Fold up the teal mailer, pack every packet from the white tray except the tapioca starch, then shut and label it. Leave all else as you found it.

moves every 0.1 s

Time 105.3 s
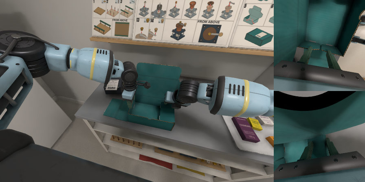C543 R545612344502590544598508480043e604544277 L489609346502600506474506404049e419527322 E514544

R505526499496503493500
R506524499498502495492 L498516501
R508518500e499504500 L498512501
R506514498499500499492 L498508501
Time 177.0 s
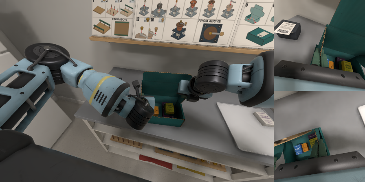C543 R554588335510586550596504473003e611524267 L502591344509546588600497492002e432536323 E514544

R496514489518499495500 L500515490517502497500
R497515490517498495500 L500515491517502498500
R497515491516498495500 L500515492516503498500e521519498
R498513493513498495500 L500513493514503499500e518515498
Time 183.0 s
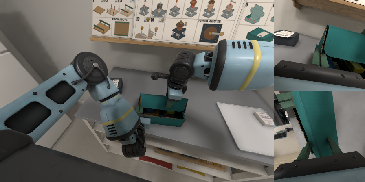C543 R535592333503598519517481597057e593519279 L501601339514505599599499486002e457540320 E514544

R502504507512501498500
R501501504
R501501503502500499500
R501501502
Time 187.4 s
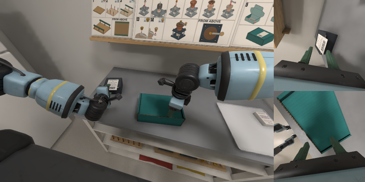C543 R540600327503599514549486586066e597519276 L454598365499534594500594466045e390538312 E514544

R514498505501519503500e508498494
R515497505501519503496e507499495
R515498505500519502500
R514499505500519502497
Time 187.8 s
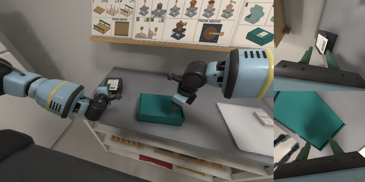C543 R546599329503599514572488569059e599519274 L454598365499534594500594466045e390538312 E514544

R514499505501520503500
R514498504501519503496
R514498504501519503500
R514498505501519503496e504497496
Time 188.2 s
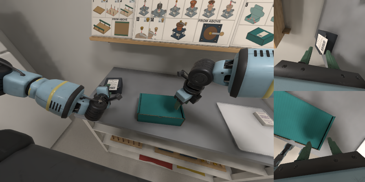C543 R553598331503599514589491544051e603519272 L454598365499534594500594466045e390538312 E514544

R514498506500519503500
R514498505500519503496
R514499504500519502500
R514498505501519502497
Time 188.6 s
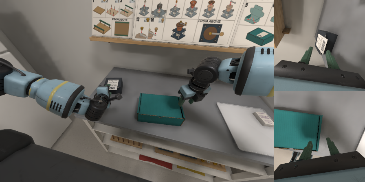C543 R559597333503599514598495517044e605519270 L454598365499534594500594466045e390538312 E514544

R514498505501519503500
R514498505501519503496e505499496
R515498505501519503500e503498497
R513498505501518502500e502498497
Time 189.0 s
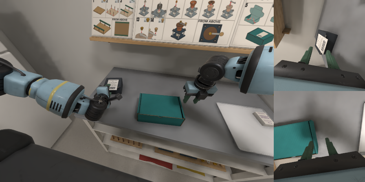C543 R565597335503599514599499488040e607519269 L454598365499534594500594466045e390538312 E514544

R508499503500511501500e501500499
Re500500500
hold
hold
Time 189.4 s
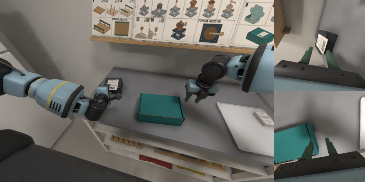C543 R566596336503599514598499482040e607518268 L454598365499534594500594466045e390538312 E514544

hold
hold
L500499500
hold
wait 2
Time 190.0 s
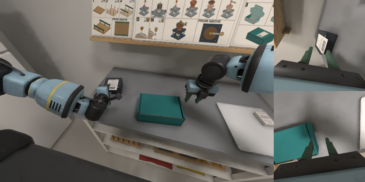C543 R566596336503599514598499482040e607518268 L454597365499534594500594466045e390538312 E514544

L499507505506500500500e502515502
L498513510513500500500e503529503
L498516511516500500500e504535503
L498513512515500500500e504532501
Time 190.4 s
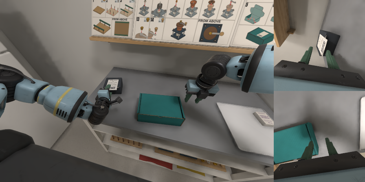C543 R566596336503599514598499482040e607518268 L454601368499519598500598481045e391547313 E514544

L498511513510500500500e501526498
L499505515e498516497
L499502516
L500502515
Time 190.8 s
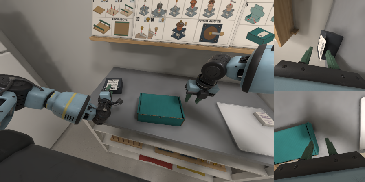C543 R566596335503599514598499482040e607518268 L453605374499510599500599490045e391555312 E514544

R500499500 L500499510
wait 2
L500500500500500500460
L500500500500500500460
L500500500500500500460
hold
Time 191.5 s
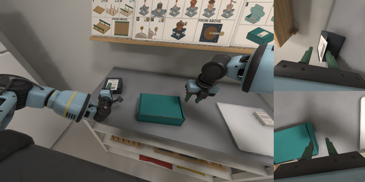C543 R566596335503599514598499482040e607518268 L453604377499510599500599490045e392555312 E514544

hold
hold
L500500500500500500466
hold
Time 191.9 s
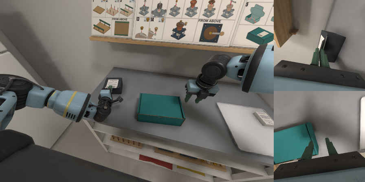C543 R566596335503599514598499482040e607518268 L453605377499511599500599489000e391555312 E514544

hold
hold
hold
hold
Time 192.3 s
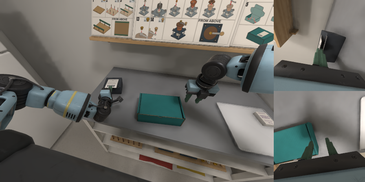C543 R566596335503599514598499482040e607518268 L453604377499510599500599490000e391554312 E514544

hold
L501487499
L502473497
L508468493500501500500
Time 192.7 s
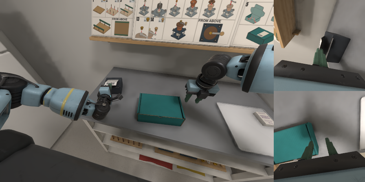C543 R566596335503599514598499482040e607518268 L454597376499510599500599490000e390552312 E514544

L517473488e503488503
L530483482501501500500e519494511
L543494477501502500500e532503517
L548500475500503500500e539509517
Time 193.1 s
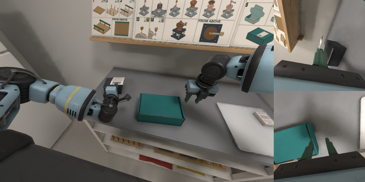C543 R566596335503599514598499482040e607518268 L468591367502510599500600490000e397550316 E514544

L548501474e542510516
L547499474500502500500e545510513
L547501473500503501500e545513510
L547500474500503500500e546511508
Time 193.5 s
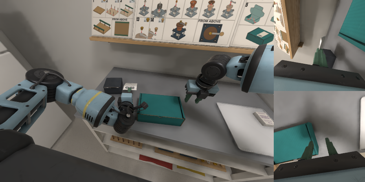C543 R566596336503599514598499482040e607518268 L489591356506510599499599490000e415555321 E514544

L548501474500502500500e549511505
L548500474500502500500e549511502
L548500473500503500500e549511498
L547501473500503500500e548511495
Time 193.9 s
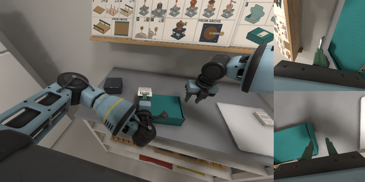C543 R566596335503599514598499482040e607518268 L509592344509510599499599490000e437559322 E514544

R497499501 L548499474501503500500e548509492
R483498507 L548500474500503500500e541524487
R467496513500499501500 L546501475e534535482
R456495518500498501500 L534508481500502500500e526529483
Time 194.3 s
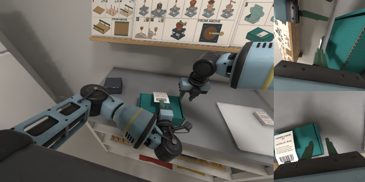C543 R557595340502599514599500483040e602518272 L529592333512511599498599490000e455569316 E514544

R452495519 L523513487
R453498519500498500500 L511517494
R455502518e463505519 L504518498
R469514512e472509515 L500517499
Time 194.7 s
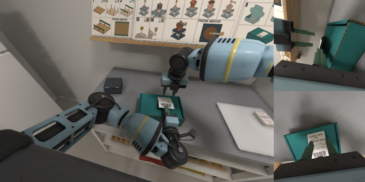C543 R537595348502599514599500485040e586520282 L533599331513510599498600490000e460575312 E514544

R484525506e485514510 L499513499
R495528503e495516506 L500508499
R499525501501499501500e498512504
R500519500
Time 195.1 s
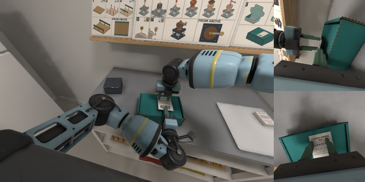C543 R535606348501599514599501486040e581526286 L533602331513510599498600490000e460577311 E514544

R500512500
R500507500
hold
hold
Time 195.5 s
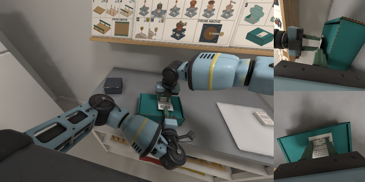C543 R535608349501599515599501486040e581527286 L533602331514510599498599490000e460577312 E514544

hold
L500499499500500500514
L500499499500500500510
hold
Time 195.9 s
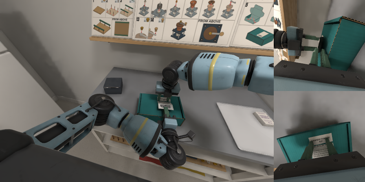C543 R535608349501599514599501486040e581527286 L533603331514511599498599490010e460577311 E514544

hold
L498498495499506500500
L494497489496515501500
L491496484494522502500
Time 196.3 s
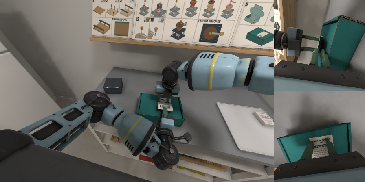C543 R535608348501599514599501486040e581527286 L532602329527515595495599485009e455576314 E514544

L490495481493524503500e461479517
L485494483492524504506e455473517
L478492489491523505500e444468515
L468491494490523507510e432461510
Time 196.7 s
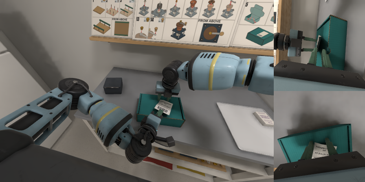C543 R535608348501599514599501486040e581527286 L524600323556530577481595477022e435565321 E514544

L460489499490521509500e423453502
R501500499 L457490504489520510509e421450491
R500493497 L457490507489519511500e423447481
R499490490 L458491510489516512524e436445475
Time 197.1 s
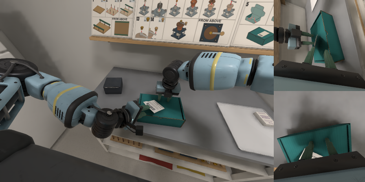C544 R535606347501599514599501486040e582526285 L506595324569550553459587471039e402544318 E514544

R498490483 L461490514489511514500e457444474
R498499480e505494497 L464492517489507516533e475443476
R498503486e504495497 L467492519490506515500e489438477
R499508491 L469494519491505514530e503439479
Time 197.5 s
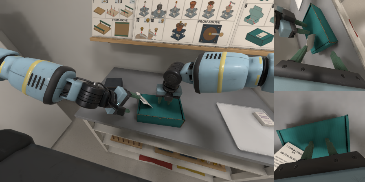C543 R534607340501599514599501486040e585523284 L491592331561571536438571466086e390520308 E514544

R500509494 L473495517493503512500e512447482
R500503498 L479491515495502510500e512458485
R499509497 L480496513495502509500e505479490
R499505500 L487496509496502506500e500491494
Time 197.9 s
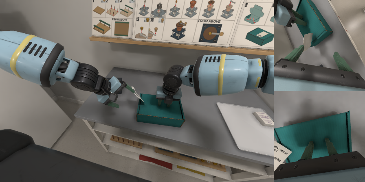C543 R534608339501599515599501486040e585523284 L482589337552581528428559463100e392503302 E514544

L494499504
R499500498
R498493496
R498489489
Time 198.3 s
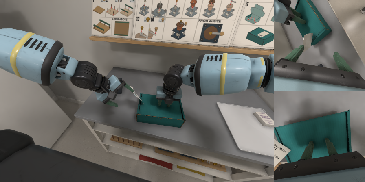C544 R533606338501599514599501486040e586523283 L481589337551582526427558463100e392503301 E514544

R498491482
R498500481
R498506485
R498510490
